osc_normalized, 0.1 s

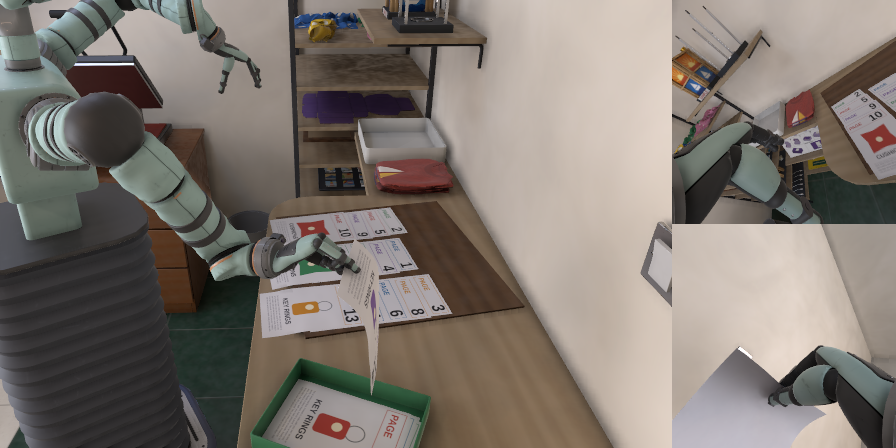R 328 -660 263, 63 -64 -45, 13 -48 87, 0, tips 13 35 106, 14 46 106, 6 37 59. L 466 38 365, 0 0 -100, -100 0 0, 81, tips 13 10 103, 18 -89 104, 3 -90 105. Base. Camera -56 -1208 722, 47 73 -49, 84 -54 0

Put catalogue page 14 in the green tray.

[-0.034, -0.136, -0.013, 0.008, 0.016, -0.046, 1.00, 0.000, 0.000, 0.000, 0.000, 0.000, 0.000, 0.000, 0.000, 0.000, 0.000, 0.000, 0.000, 0.000, 0.000, 0.000, -1.00, 0.000, 0.000, 0.000, 0.000, 0.000, 0.000, 0.000, 0.000, 0.000, 0.000, 0.000, 0.000]
